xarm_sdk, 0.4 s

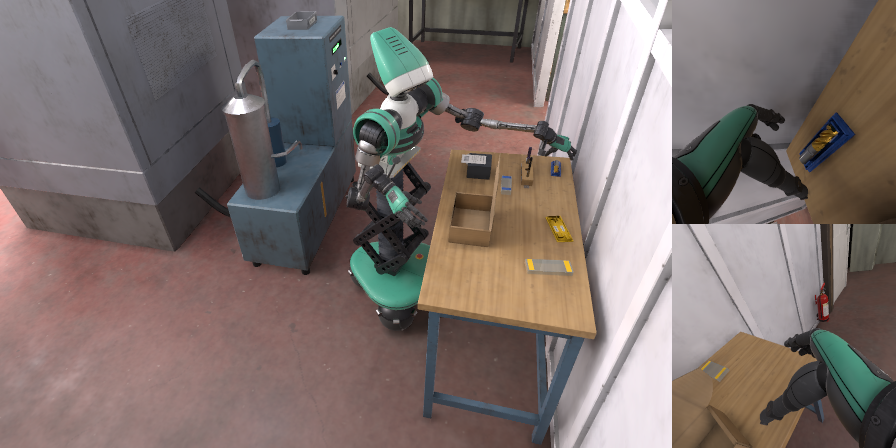R 363 -437 257, 66 45 -61, 58 -82 3, 96, tips 15 -12 123, 21 106 124, 4 106 125, -13 107 122, -28 104 102. L 635 472 76, -11 51 -86, -97 -23 -1, 96, tips 15 11 123, 23 -104 125, 6 -99 126, -10 -40 66, -21 -39 59. Base. Camera 958 -1647 1302, -50 60 -63, 81 58 -9
right.set_servo_cartesian([363.4, -436.6, 257.3, 177.6, -52.3, 37.2])
right.set_gripper_position(850)
right.move_thumb(14.9, -12.0, 123.1)
right.move_index(21.1, 105.6, 124.2)
right.move_middle(3.9, 106.3, 125.3)
right.move_ring(-12.5, 106.7, 121.6)
right.move_little(-28.1, 104.4, 102.2)
left.set_servo_cartesian([635.4, 472.4, 76.5, -179.1, 31.1, -76.1])
left.set_gripper_position(850)
left.move_thumb(15.3, 10.9, 123.4)
left.move_index(22.7, -104.1, 124.8)
left.move_middle(5.8, -98.8, 125.6)
left.move_ring(-9.7, -40.1, 66.0)
left.move_little(-21.1, -38.9, 59.3)
base.move(0.0, 0.0, 0.0)

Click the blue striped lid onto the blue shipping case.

right.set_servo_cartesian([363.4, -436.5, 257.3, 177.6, -52.3, 37.2])
left.set_servo_cartesian([628.0, 468.4, 88.4, -179.3, 29.9, -75.9])
left.set_gripper_position(781)
left.move_thumb(15.4, 4.2, 124.2)
left.move_index(23.9, -94.4, 125.3)
left.move_middle(6.2, -94.4, 125.0)
left.move_ring(-9.8, -40.2, 65.5)
left.move_little(-20.9, -38.9, 59.3)
